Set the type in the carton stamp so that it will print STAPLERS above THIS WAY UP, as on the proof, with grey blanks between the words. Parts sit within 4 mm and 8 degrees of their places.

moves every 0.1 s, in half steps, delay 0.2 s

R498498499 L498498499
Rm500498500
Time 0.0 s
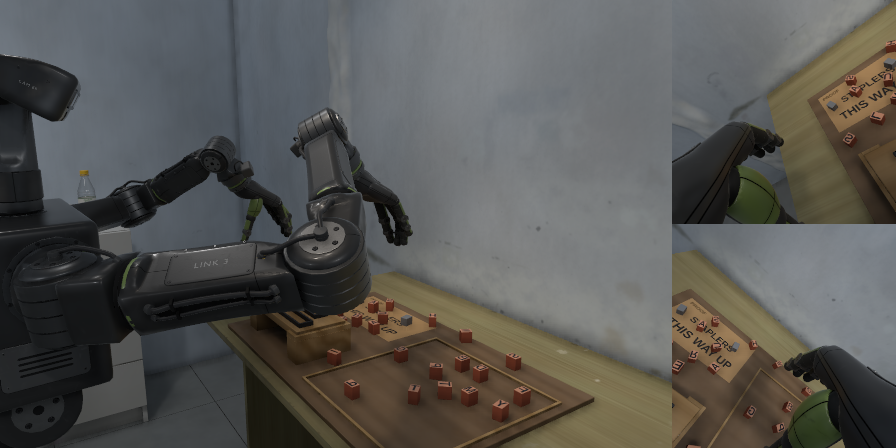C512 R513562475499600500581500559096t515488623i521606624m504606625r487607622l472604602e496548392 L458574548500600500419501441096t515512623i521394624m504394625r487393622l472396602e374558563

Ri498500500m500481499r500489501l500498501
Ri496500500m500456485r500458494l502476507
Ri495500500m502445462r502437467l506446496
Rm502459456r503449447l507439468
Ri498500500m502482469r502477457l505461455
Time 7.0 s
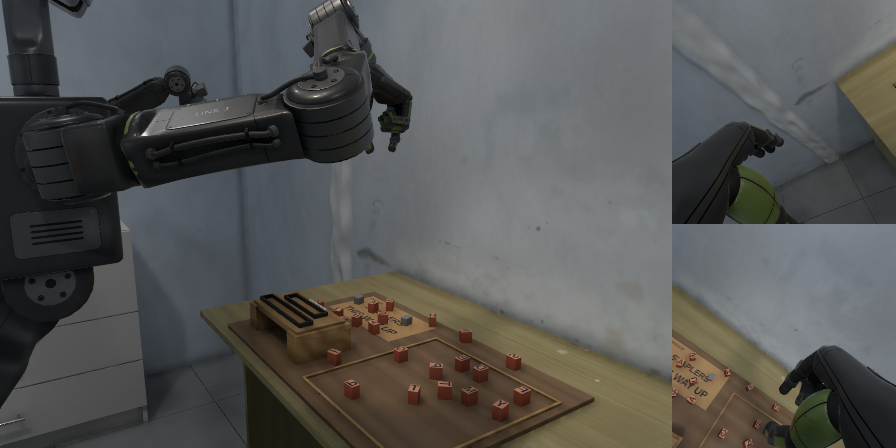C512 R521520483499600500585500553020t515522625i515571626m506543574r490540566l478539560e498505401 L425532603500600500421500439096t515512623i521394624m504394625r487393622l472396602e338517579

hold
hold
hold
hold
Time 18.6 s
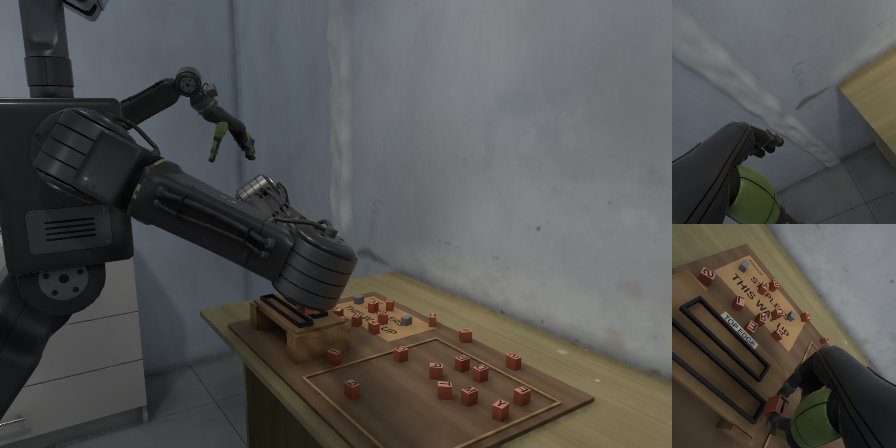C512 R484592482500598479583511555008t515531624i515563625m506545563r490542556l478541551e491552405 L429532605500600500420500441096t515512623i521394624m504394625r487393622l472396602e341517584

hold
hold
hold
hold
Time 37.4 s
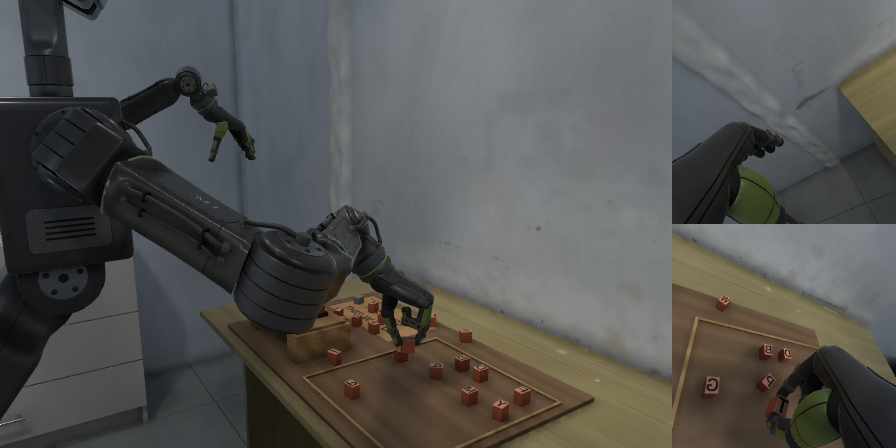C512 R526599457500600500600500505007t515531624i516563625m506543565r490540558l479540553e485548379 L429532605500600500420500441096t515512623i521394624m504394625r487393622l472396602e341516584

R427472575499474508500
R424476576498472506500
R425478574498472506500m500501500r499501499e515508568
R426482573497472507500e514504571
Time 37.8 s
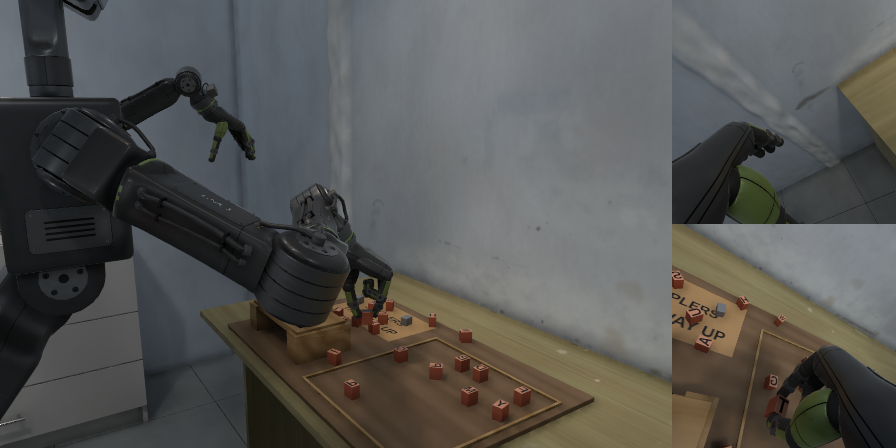C512 R508593477495600498596506528008t515531624i516563625m506544563r490541557l478541551e489551394 L429532605500600500420500441096t515512623i521394624m504394625r487393622l472396602e341517584

R428484571497474507500e508506576
R438488562498478506500e504506570
R452492548499482504500
R467498530501488503500
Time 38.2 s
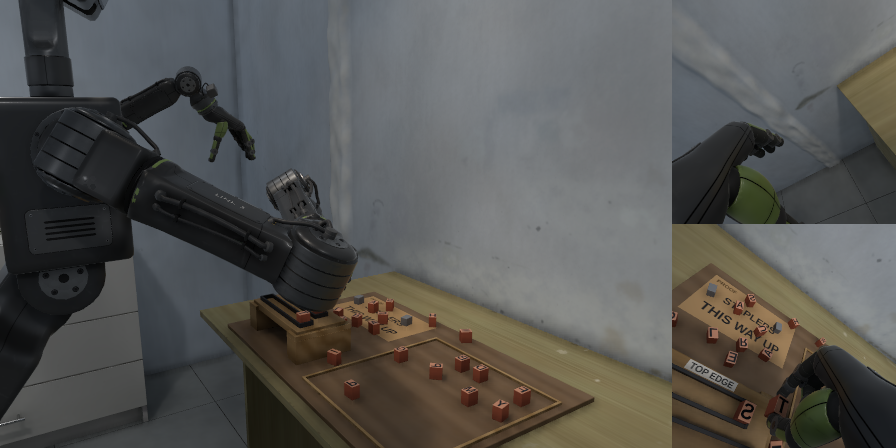C512 R494590491490599495589511544008t515531624i516563625m506545563r490542556l478541551e491552406 L429532605500600500420500441096t515512623i521394624m504394625r487393622l472396602e341517584

R478502518501492503500
R491508507
R497512501
hold
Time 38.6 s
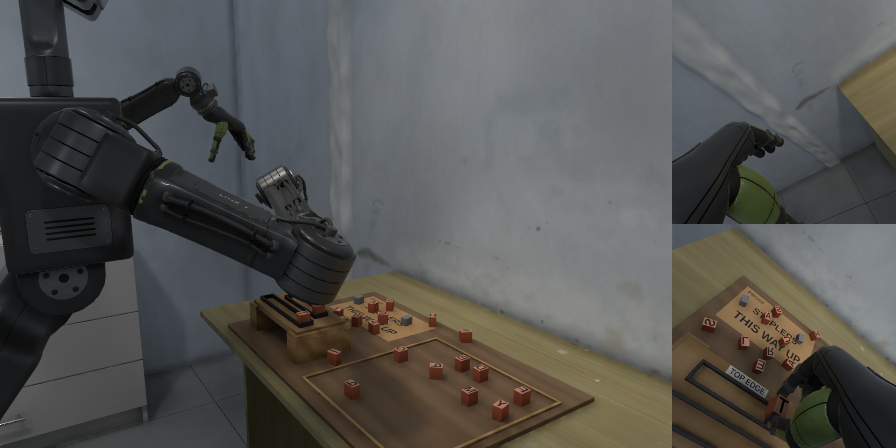C512 R487590498489599493585513551008t515531624i516563625m506545563r490542556l478541551e491553414 L429532605500600500420500441096t515512623i521394624m504394625r487393622l472396602e341517584

hold
R500498496
hold
hold
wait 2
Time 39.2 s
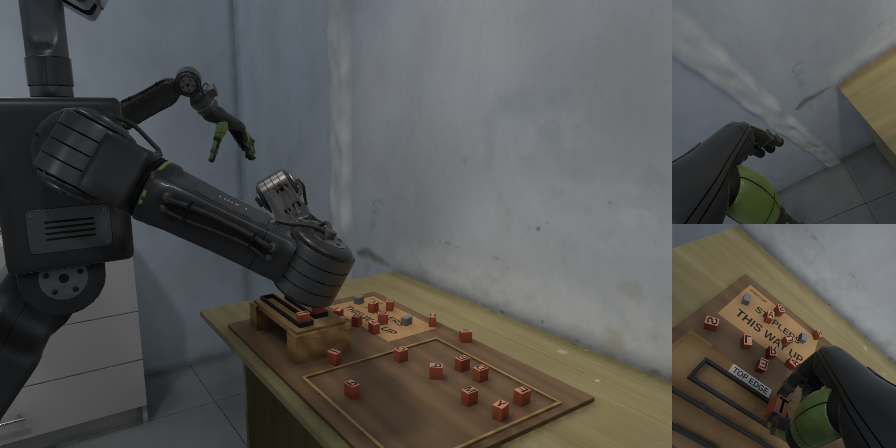C512 R487592498489599494585513551008t515531624i516563625m506545563r490542556l478541551e491554414 L429532605500600500420500441096t515512623i521394624m504394625r487393622l472396602e341517584

R501498496
hold
Rt502509498r500501500
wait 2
R497506497501502498500
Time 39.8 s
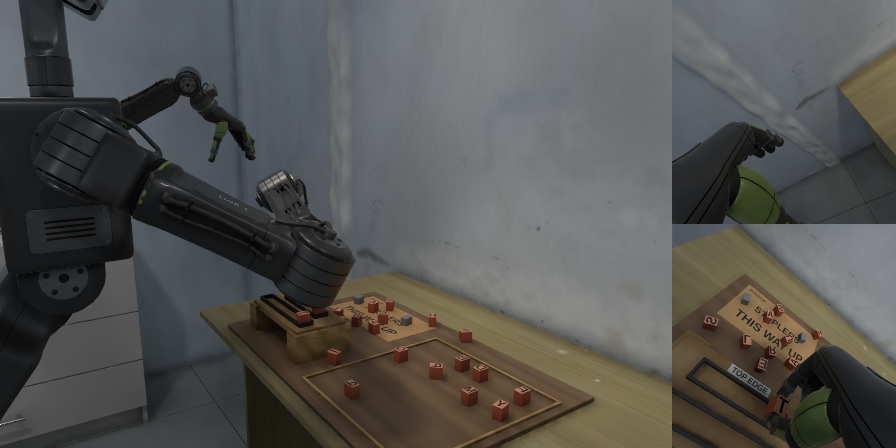C512 R488592497489599494585513551008t516531624i516563625m506545563r490542556l478541551e491554414 L429532605500600500420500441096t515512623i521394624m504394625r487393622l472396602e341517584

R495516496501502496500
R497518497
R500516496
R501510498
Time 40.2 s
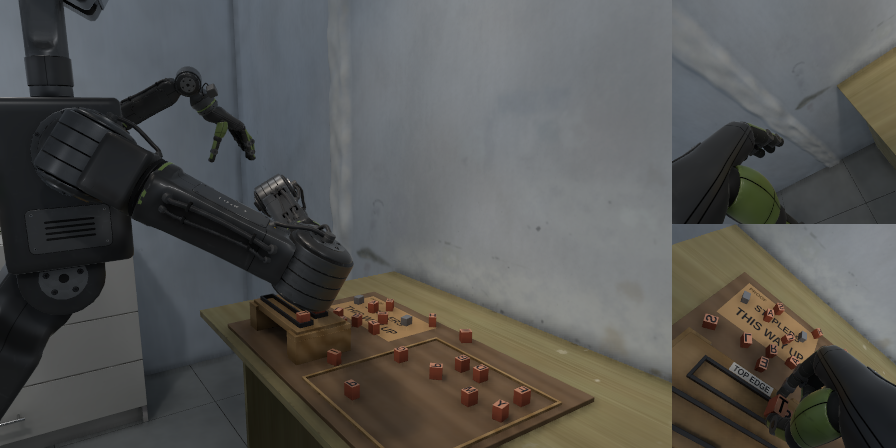C512 R487595497491599494586511551008t516531624i516563625m506545563r490543556l478541551e490556414 L429532605500600500420500441096t515512623i521394624m504394625r487393622l472396602e341517584

R501504498
R502502501501502498500
R503500499504502495500
R500502496506500489500
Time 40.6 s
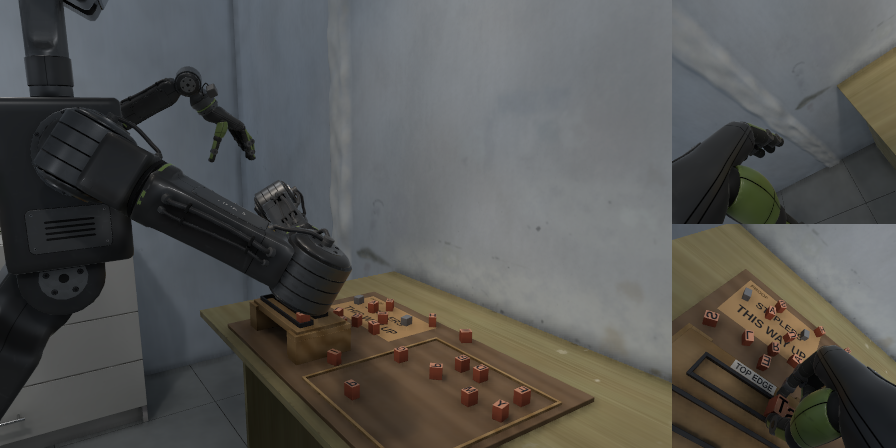C512 R487596497491599494586511550008t516531624i516563625m506545563r490543556l478541551e490557413 L429532605500600500420500441096t515512623i521394624m504394625r487393622l472396602e341517584

R496504492507500486500
R495506492510500485500
R495506492511500483500
R496502492509500488500
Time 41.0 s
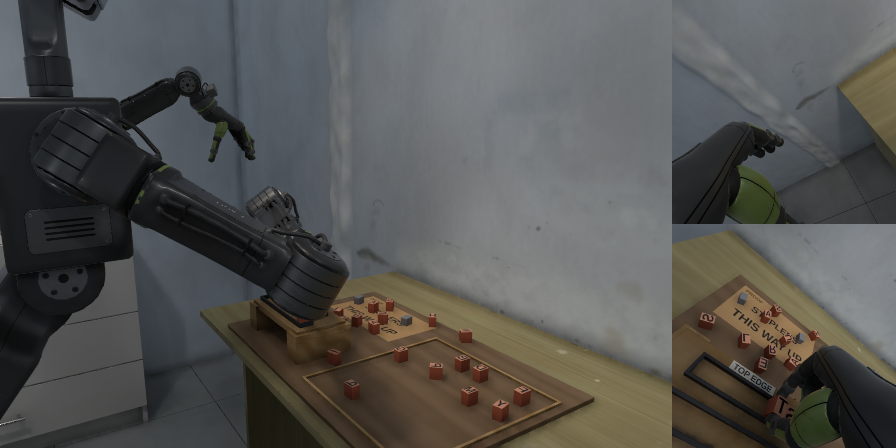C512 R487598497501600500586500550008t516530625i516562625m506545563r490543556l478541551e488558411 L429532605500600500420500441096t515512623i521394624m504394625r487393622l472396602e341517584

R498500495
hold
hold
R499500497t500505499i500496499
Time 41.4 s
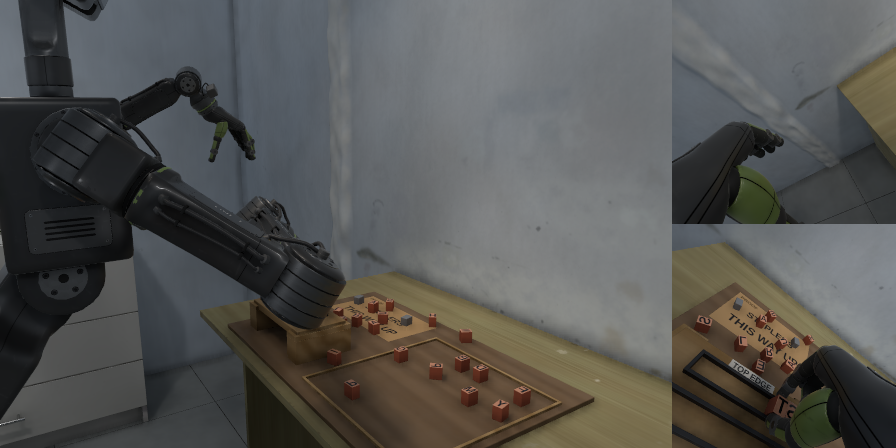C512 R487598496506600504586493550008t516530625i516562625m506545563r490543556l478541551e488560409 L429532605500600500420500441096t515512623i521394624m504394625r487393622l472396602e341517584

R499502497t500499500i500499500
R499500497t500498500i500502500
R499496497t500496500i500504500
R499486497t500494500i500506500m500500502r500499502l500499501
R499478497t499496500m500499507r500499504l500499504e509486505
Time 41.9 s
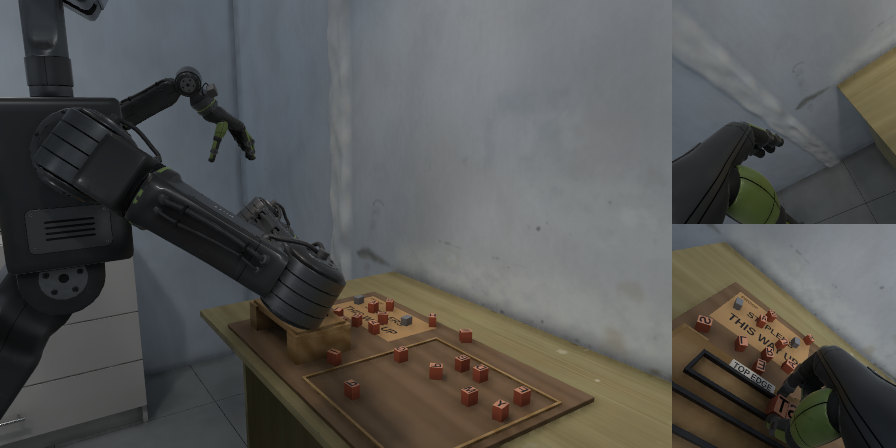C512 R487598496506600504586493550010t516529625i516564626m506545563r490543556l478541551e487560409 L429532605500600500420500441096t515512623i521394624m504394625r487393622l472396602e341517584

R499474497m500498508l500499503
R503474499t499498500i499502500m500499507r500499506l501499505
R510480502498496499500m500500502r500499505l501499504
R519488505496492499500m500500502r500499505l501499504
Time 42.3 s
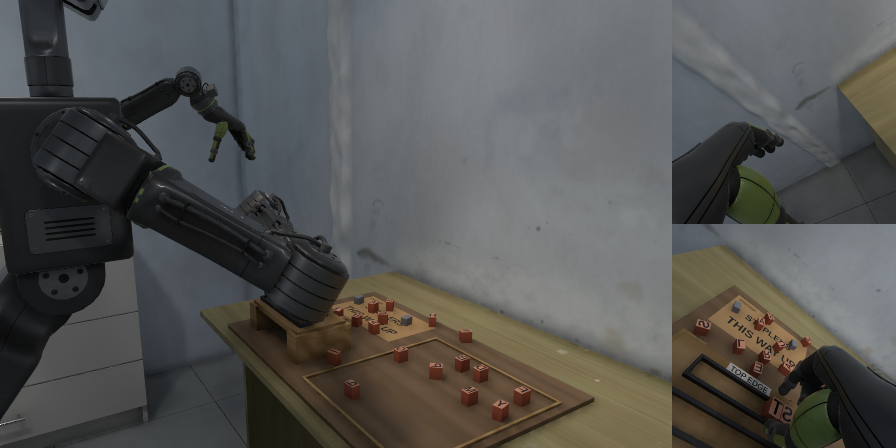C512 R487595496506600504586493550017t516524625i516570626m506544569r490541560l478540554e489558410 L429532605500600500420500441096t515512623i521394624m504394625r487393622l472396602e341517584

R537498510495484496500m500500502r500500502
R556504517493478495500r500500501
R575508522490470492500m500500502
R590512527489464489500
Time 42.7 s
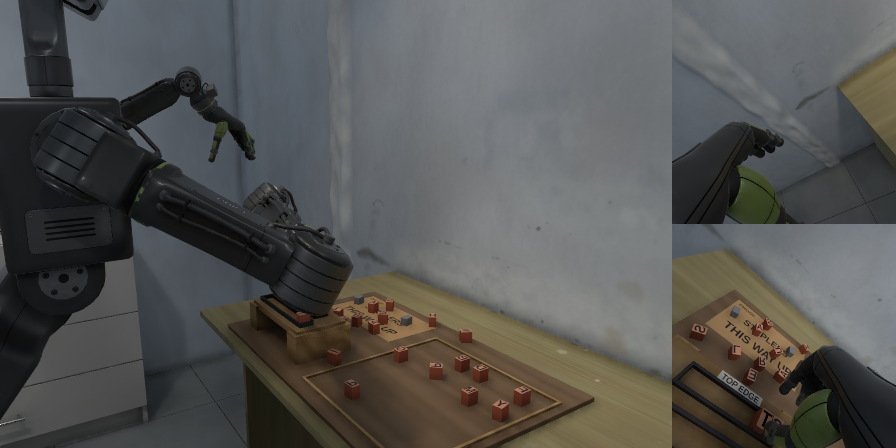C512 R492593498507600501583493556019t515523625i515571626m506543573r490540565l479539559e490555410 L429532605500600500420500441096t515512623i521394624m504394625r487393622l472396602e341517584

R598518530490460488500e514468507
R599522531490460488500
R601522532490460486500
R599524531493460485500
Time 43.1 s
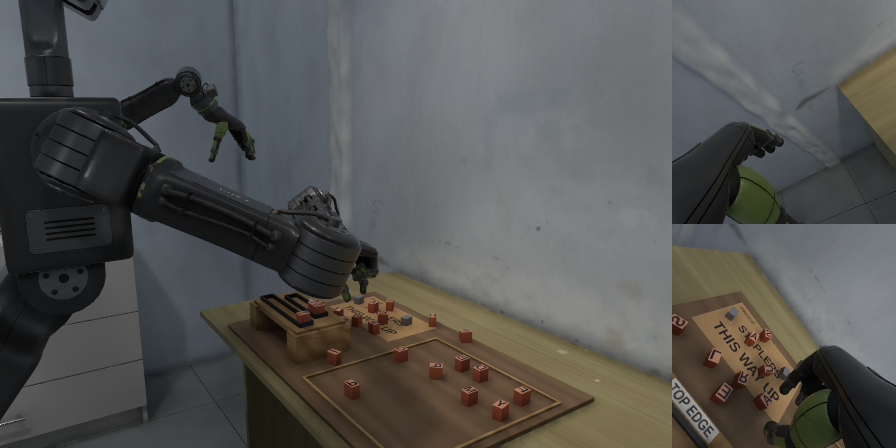C512 R510596503514599495565495576019t515523625i515571626m506543574r490540566l479539559e493549410 L429532605500600500420500441096t515512623i521394624m504394625r487393622l472396602e341517584

R598526530496460483500
R596526529496460483500
R583522525497466486500
R564518518499474487500
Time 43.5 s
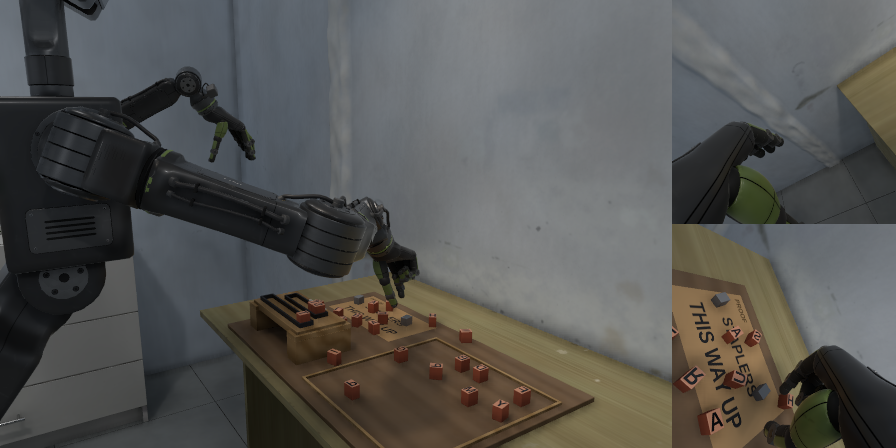C512 R533602510525597494539496592019t515523625i515571626m506543574r490540566l479539559e495545417 L429532605500600500420500441096t515512623i521394624m504394625r487393622l472396602e341516584

R544514512500482489500
R526512505500490494500
R510506502
R503502499501498498500
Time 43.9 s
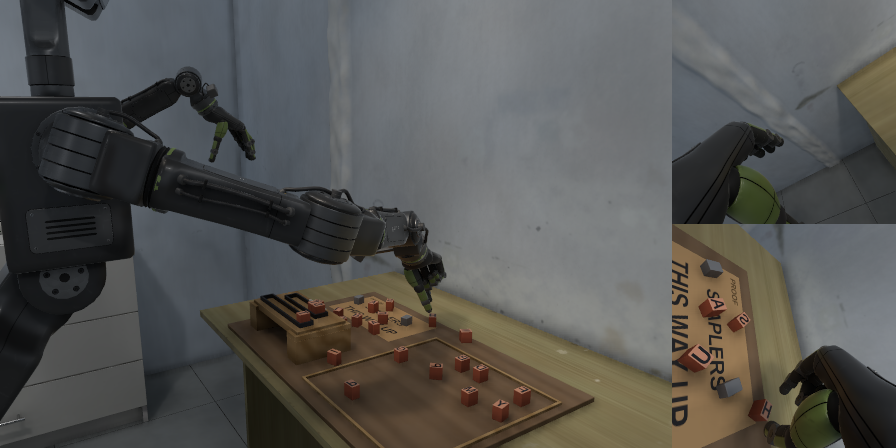C512 R548607515534594498519496598019t515523625i515571626m506543574r490540566l479539559e494544427 L429532605500600500420500441096t515512623i521394624m504394625r487393622l472396602e340516584

hold
hold
hold
hold
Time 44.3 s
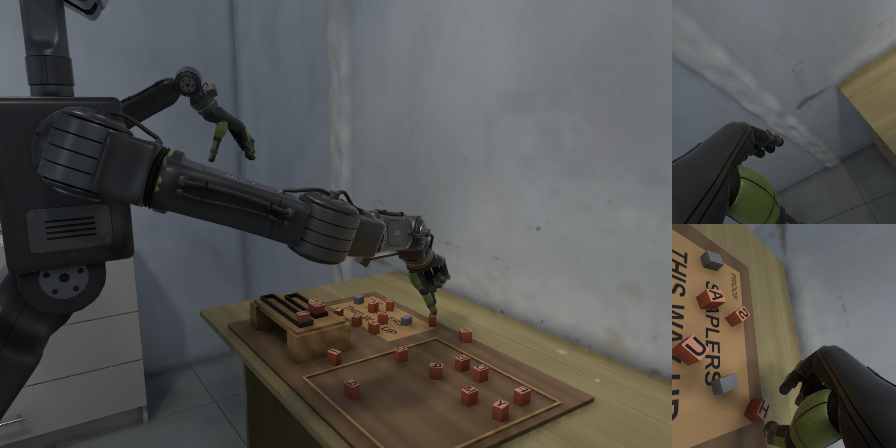C512 R549608516535594499516495599019t515523625i515571626m506543574r490540566l479539559e493545429 L429532605500600500420500441096t515512623i521394624m504394625r487393622l472396602e340516584

hold
R497496497
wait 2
R499498497
hold
R499504497
R498516495499498502500
